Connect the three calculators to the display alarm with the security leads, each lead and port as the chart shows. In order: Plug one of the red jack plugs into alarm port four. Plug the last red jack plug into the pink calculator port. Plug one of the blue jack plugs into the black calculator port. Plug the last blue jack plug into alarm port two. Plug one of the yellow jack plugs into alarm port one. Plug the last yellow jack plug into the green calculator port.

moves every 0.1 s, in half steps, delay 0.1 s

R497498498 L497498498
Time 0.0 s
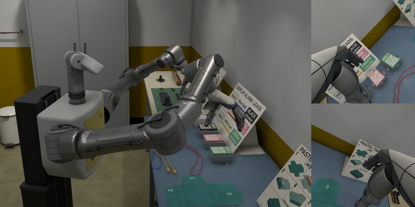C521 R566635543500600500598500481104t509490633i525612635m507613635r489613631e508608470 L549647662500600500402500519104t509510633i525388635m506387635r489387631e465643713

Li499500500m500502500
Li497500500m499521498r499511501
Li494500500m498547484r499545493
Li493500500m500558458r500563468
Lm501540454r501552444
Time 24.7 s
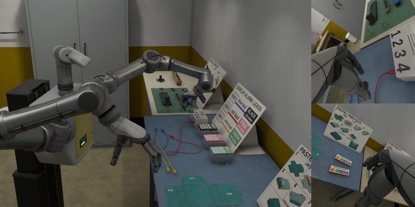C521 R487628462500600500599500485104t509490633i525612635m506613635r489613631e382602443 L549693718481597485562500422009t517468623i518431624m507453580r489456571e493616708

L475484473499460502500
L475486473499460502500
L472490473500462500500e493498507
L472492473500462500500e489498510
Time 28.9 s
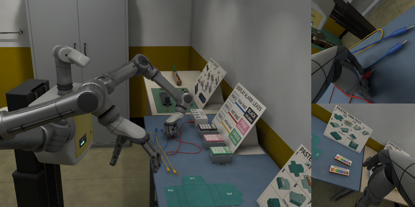C521 R487628462500600500599500485104t509490633i525612635m506613635r489613631e382602443 L527721686513597479585500552002t518462622i519435623m507453580r489456571e477625724

Lt501495500i501504501
Lt500499500i499500500
Lt501489496i502510495m500500498r500500498
Lt502480490i504519489m500500496r500500497
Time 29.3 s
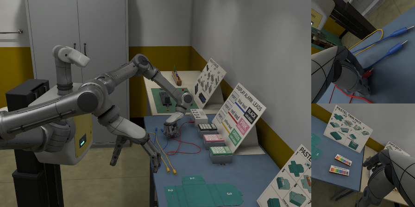C521 R487628462500600500599500485104t509490633i525612635m506613635r489613631e382602443 L527721686513597479585500552000t518460623i519436623m507453580r489456571e477625724

Lt503474487i505525485r500500497
Lt502476488i505523486m500500496r500500497
Lt503475488m500500497r500500497
L499490502500502500500t503475488m500500497r500500497
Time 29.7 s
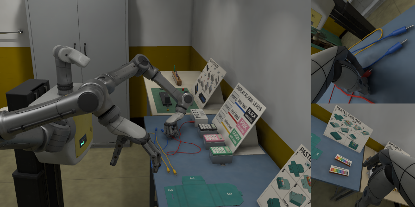C521 R487628462500600500599500485104t509490633i525612635m506613635r489613631e382602443 L528721686513597479585500552000t518458621i519438622m507453575r489456567e477625724

L499470502500506500500t503475488m500500497r500499497
L504450498500516500500t502478489i504521488m500500497r500499497
L507442493500526500500t501483492i503516492m500500497r500499497
L513448487500534500500t501488495i502511495m500500497r500499497
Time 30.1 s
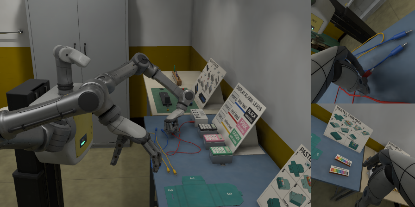C521 R487628462500600500599500485104t509490633i525612635m506613635r489613631e382602443 L528715686512597478589500546000t518458622i519438622m507453571r489455563e476623724

L518460483502538501500t501486493i502514493m500500497e538484469
L520470482502540501500t502483492i503517491m500499498r500499498
L522474483502540501500t502480490i504519489
L520478482500540500500t502477489i504521488m500498499
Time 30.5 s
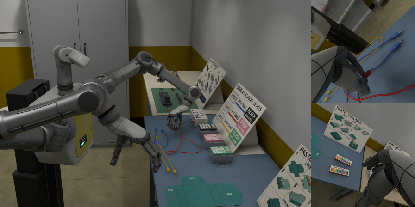C521 R487628462500600500599500485104t509490633i525612635m506613635r489613631e382602443 L532707682504597475599500517000t518458622i519438622m507452568r489454560e484620717

L520480482500540500500t503475487i505523486
L520484479500538500500t503475487
L523486479502538501500t502475487
L523488479502540501500t502477488i504521488
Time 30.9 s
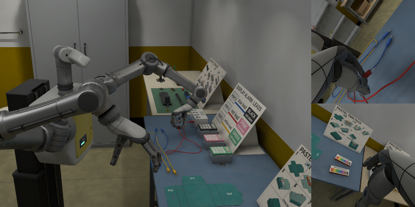C521 R487628462500600500599500485104t509490633i525612635m506613635r489613631e382602443 L536704679498597475600500492000t518458622i519438622m507451567r489454560e490620712

L521490480500540500500t501481491i503517491
L521490480500540500500t502479489i504519489
L523490479501540498500t501484493i501515493r500499500
L523492479501538498500t501488495i500511495
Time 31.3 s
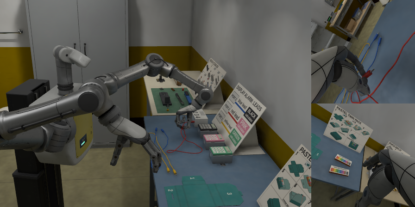C521 R487628462500600500599500485104t509490633i525612635m506613635r489613631e382602443 L542701674490597476592500461000t518458622i519438622m507451567r489453560e499619703

L523494479501538498500t501489495i502510496e532492456
L521496480502538501500t501489495
L523496479500540500500t501487494i502511494
L520498479500540500500t501489495i502510495
